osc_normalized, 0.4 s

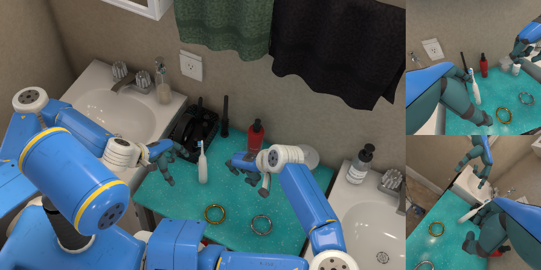R 425 -271 1021, 0 0 -100, 34 94 0, 10, tips 17 29 106, 18 65 107, 6 43 74. L 397 -88 1027, -4 -52 -86, -100 6 1, 59, tips 15 3 125, 15 -97 126, 6 -44 75. Camera -207 -388 2207, 52 19 -83, 33 -95 -1

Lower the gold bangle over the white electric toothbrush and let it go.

[-0.025, 0.122, -0.501, 0.011, -0.006, 0.373, 0.77, 0.000, 0.000, 0.000, 0.000, 0.000, 0.000, 0.000, 0.000, 0.000, -0.046, -0.093, -0.468, -0.149, 0.008, -0.018, -0.23, 0.000, 0.000, 0.000, 0.000, 0.000, 0.000, 0.000, 0.000, 0.000]
